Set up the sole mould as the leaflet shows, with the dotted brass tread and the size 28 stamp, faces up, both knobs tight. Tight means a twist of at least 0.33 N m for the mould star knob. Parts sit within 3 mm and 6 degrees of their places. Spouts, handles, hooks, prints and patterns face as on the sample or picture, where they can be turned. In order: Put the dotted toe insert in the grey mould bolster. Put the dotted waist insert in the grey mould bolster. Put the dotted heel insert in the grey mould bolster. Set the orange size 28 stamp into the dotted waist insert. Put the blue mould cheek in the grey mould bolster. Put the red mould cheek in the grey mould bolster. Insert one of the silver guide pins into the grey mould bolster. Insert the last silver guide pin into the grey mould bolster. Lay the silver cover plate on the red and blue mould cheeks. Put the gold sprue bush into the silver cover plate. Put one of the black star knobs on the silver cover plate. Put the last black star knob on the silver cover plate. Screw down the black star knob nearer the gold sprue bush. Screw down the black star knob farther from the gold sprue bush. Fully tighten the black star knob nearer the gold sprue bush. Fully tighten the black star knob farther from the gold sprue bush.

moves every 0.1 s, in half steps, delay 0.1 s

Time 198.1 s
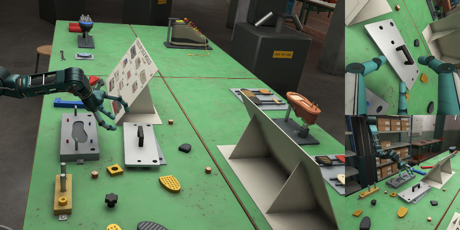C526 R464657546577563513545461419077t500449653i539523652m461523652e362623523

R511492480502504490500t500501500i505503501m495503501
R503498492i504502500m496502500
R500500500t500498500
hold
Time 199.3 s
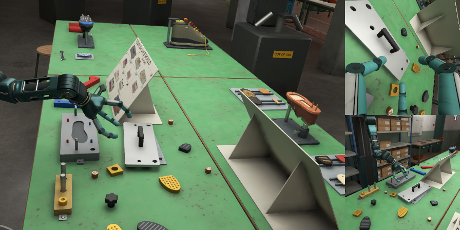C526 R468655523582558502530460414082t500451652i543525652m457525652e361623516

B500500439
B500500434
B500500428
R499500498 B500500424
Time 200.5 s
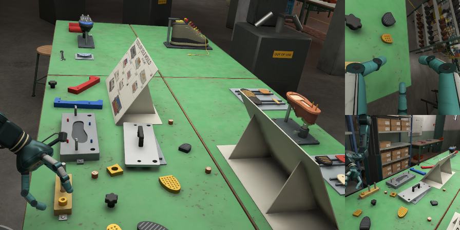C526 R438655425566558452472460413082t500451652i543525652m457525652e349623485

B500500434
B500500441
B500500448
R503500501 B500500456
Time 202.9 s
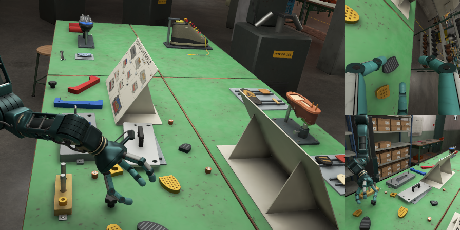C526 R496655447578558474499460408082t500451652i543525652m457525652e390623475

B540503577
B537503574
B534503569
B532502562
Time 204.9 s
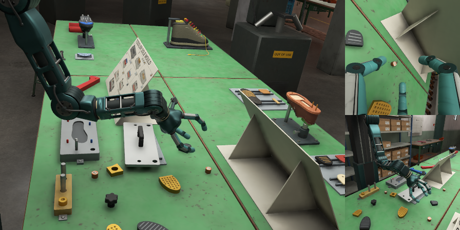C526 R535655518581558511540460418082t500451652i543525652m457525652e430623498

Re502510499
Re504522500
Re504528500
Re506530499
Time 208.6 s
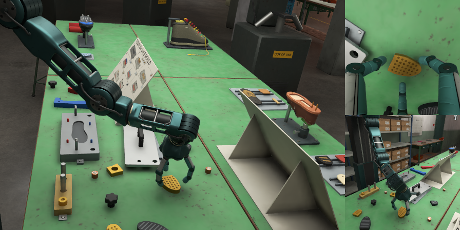C526 R517681491500600500534500406082t500451652i543525652m457525652e460610487

R500516500
hold
hold
Rt500503500i498499500m502499500
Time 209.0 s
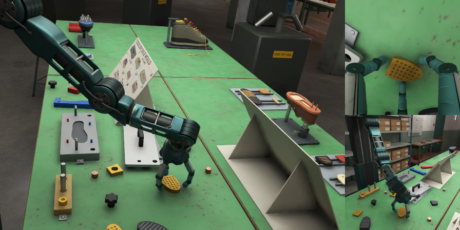C526 R517684491500600500534500406082t500451652i543525652m457525652e461609486

Rt500508500i493496500m507496500
Rt500512500i490494500m510494500
Rt500512500i490494500m510494500
Rt500510500i490494500m510494500
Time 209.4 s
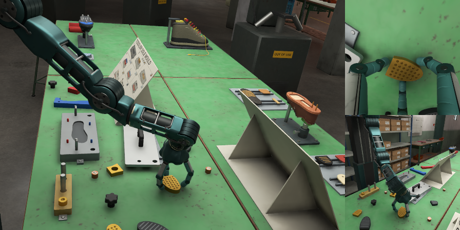C526 R517684491500600500534500406066t500459653i536521653m464521653e461609486

Rt500504499i494497499m506497499
Rt500511496i486492495m515492495
Rt500518493i478487490m524486490
Rt500519493i477487490m524486489
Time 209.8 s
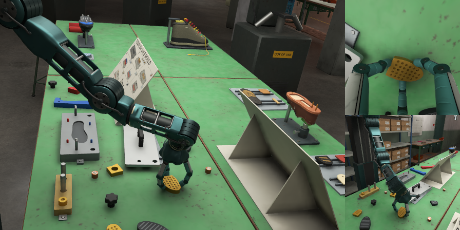C526 R517684491500600500534500406057t500464652i532518652m467519653e461609486

R500500500m524486490
Rt500517494
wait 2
R500490500
R496480502
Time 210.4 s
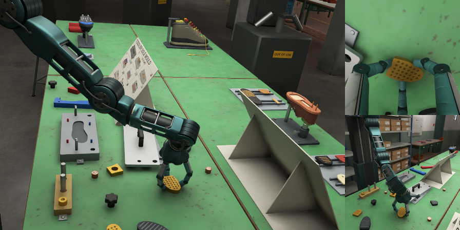C526 R517684491500600500534500406056t500465652i531518652m467519652e461609486

R487472515500508500500
R470466531500516500500
R450464549500522500500
R434466558500526500500
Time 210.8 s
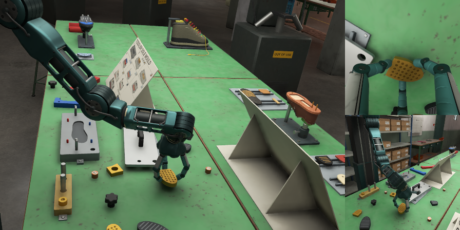C526 R513679495500600500526500403056t500465651i531518652m467519652e454616489

R423472563500526500500
R416476562500524500500
R412480559500522500500
R410484558500518500500
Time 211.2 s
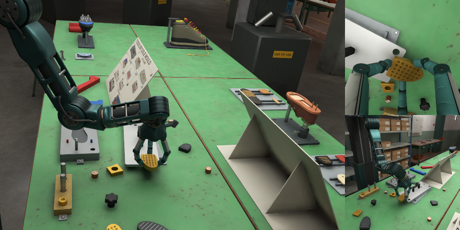C526 R496674508500600500508500400056t500465651i531518652m467519652e436630495

R410486558500512500500
R407488557
R407490557500498500500
R407492557500492500500t500516495i477489491m524486490
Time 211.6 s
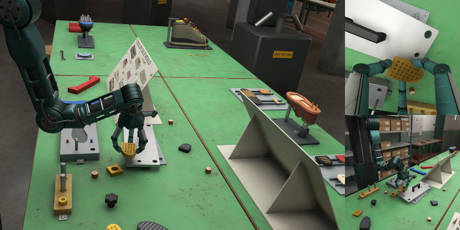C526 R476671521500600500501500400056t500465651i531518652m467519652e417638500

R408492554500488500500i477489491
R407494552503486501500i477489491
R405496551503484501500i477489491
R404496550500484500500i477489491
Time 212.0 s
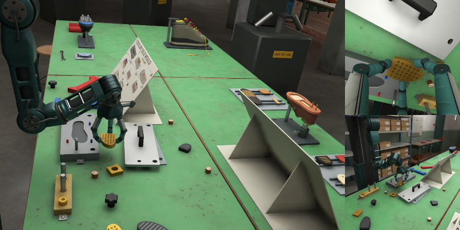C526 R456670532500600500510500400056t500465651i531518652m467519652e401640500

R405498547500488500500i477489491
R408502543501492502500i477489491
R420506536501494502500i477489491
R437510526501494502500i477489491
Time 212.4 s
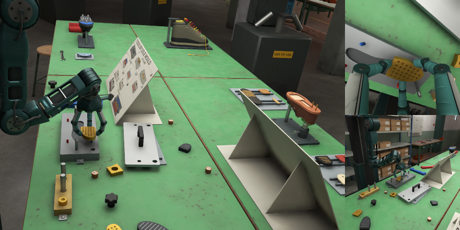C526 R435671542500600499518499402056t500465651i531518652m467519652e388640495

R461512515i477489491
R484514507i477489491
R496510502i477489491
Ri477489491
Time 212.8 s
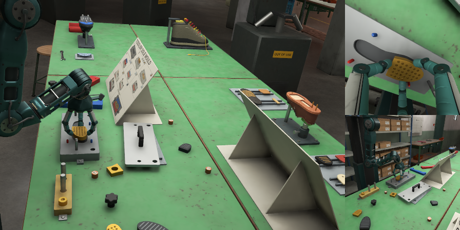C526 R428674545500600500520500402056t500465651i531518652m467519652e383639489

R500498500i477489491
Ri477490491
Ri477490491
R501502502i477490491
R501508502499498498500i477490491m524485489
R501510502i477490491
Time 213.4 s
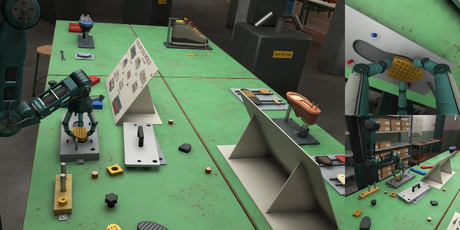C526 R428675545500600500520500402056t500465651i531518652m467519652e383639489

R498510501i477490491
Ri477490491
R499500498i477490491
Ri477490491
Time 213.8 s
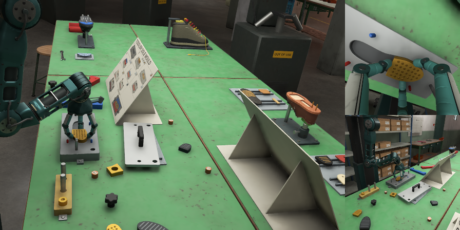C526 R428677545500600500521500402056t500465651i531518652m467519652e382639489

R500498500i477490491
R500500500t500513496i481492493m520488492
R500500500t500505499i492497498m508495498
Rt500499500i501500500m500500501
Rt500499500m499501500
Rt500498500i501501500m498501500
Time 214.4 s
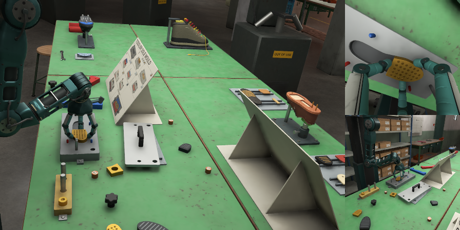C526 R428677545500600500521500402058t500464652i532519652m467519652e382639489

Rt500498500i501501500m498501500
Rt500495500i505503500m496502500
Rt500492500i507504500m495503500
Rm495503500
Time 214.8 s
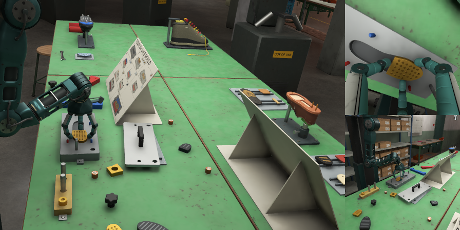C526 R428677545500600500521500402065t500460652i535520652m464521652e382639489

hold
hold
Rt500499501
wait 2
R505488498502502499500
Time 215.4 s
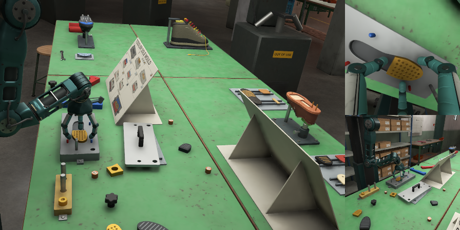C526 R428677545500600500521500402076t500454653i540523652m460523652e382639489

R515476493505504498500t500503500i498499500m502499500
R541468484511508491500i496498500m504498500
R567468472516512482500t500510498i488493498m512493498
R582468463518512477500t500501500i499500500m501499500
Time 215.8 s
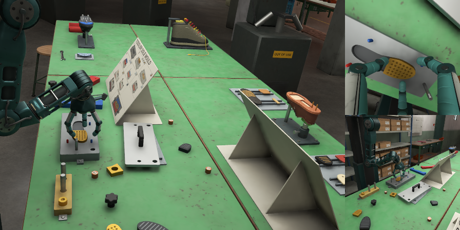C526 R434672543505600506517505401071t500456653i538522652m462522652e382639490

R588470461518510472500i501500500m499500500
R590472462514510467500t500497501i504502501
R588474463511508466500
R587476463507506466500
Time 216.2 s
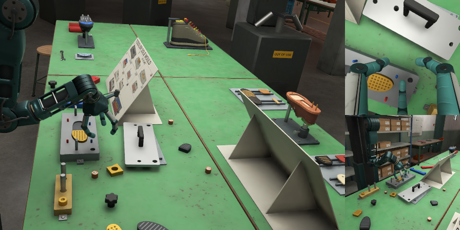C526 R454665535527595517511514402068t500457653i537521652m463521652e380639496

R586478466504506465500
R582482468503506463500
R579484467503506463500
R577488468502508466500
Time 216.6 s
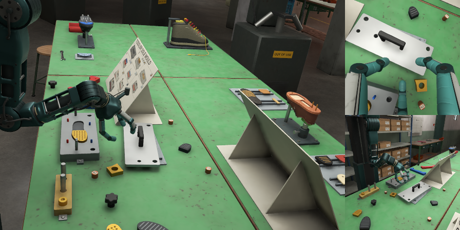C526 R473661528550584519511516402068t500458653i537521652m463521652e384639499

R574492469500508470500
R557496475499506478500
R538500481498506490500
R519500489498504496500
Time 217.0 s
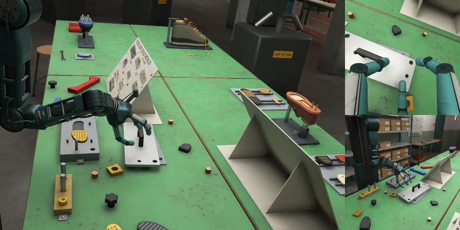C526 R487659522566573517509515401068t500458653i537521652m463521652e387640500

hold
hold
R498500501
hold
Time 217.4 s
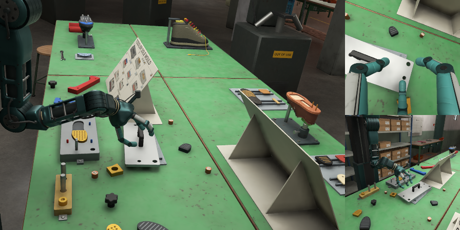C526 R489659521567573516508514401068t500458653i537521652m463521652e389640500

hold
B496500503
B485500512
B469499524
R491496500 B455499535
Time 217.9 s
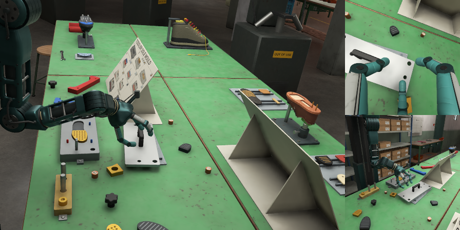C526 R487659522566573516509514401068t500458653i537521652m463521652e386640499

R487494499 B446498541
B445498543
B450498539
B460499530
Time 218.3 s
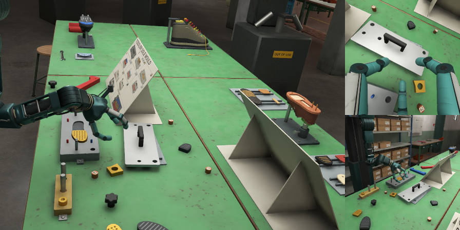C526 R461659529565572524520514403068t500458653i537521652m463521652e365640495

B475499518
R509504500 B491500507
hold
hold
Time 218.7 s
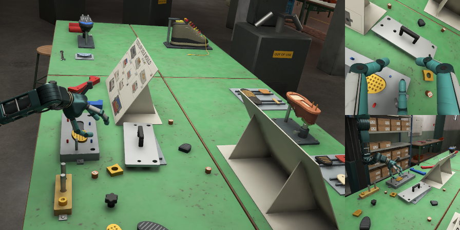C526 R447658531563572528527514405068t500458653i537521652m463521652e353640492

hold
hold
hold
hold
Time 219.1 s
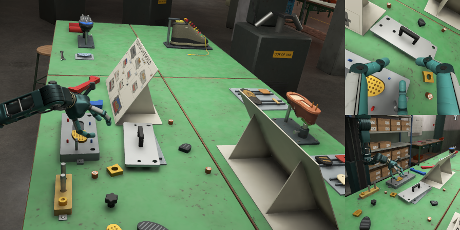C526 R448659532563573528526514405068t500458653i537521652m463521652e354640492

hold
hold
hold
R512504492497502503500
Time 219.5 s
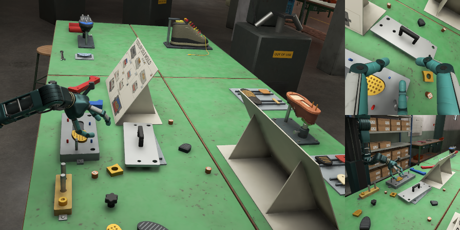C526 R448659531563573528526514405068t500458653i537521652m463521652e354640492

R523508483494506507500
R529516476492508517500
R527524473491508528500
R525526467487510534500
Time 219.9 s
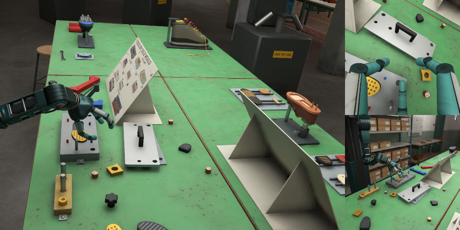C526 R452661528559577523522512403068t500458653i537521652m463521652e360640492

R525526463485510535500
R527524457485508535500
R529524452487506534500
R533524446488506536500
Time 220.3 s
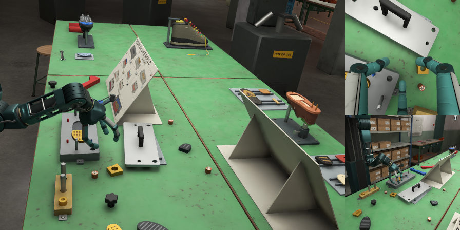C526 R457667520539592511514507401068t500458653i537521652m463521652e375639493

R537526442489506538500
R539526441490504537500
R535528445493504534500
R523528459495502524500
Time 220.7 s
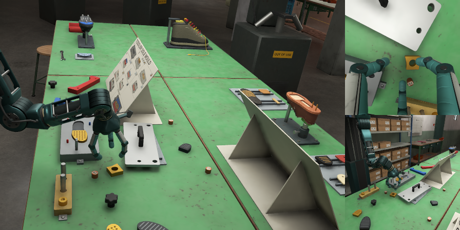C526 R464673508512599502509501400068t500458653i537521652m463521652e394633491

R514526476498500514500
R504516489
hold
hold
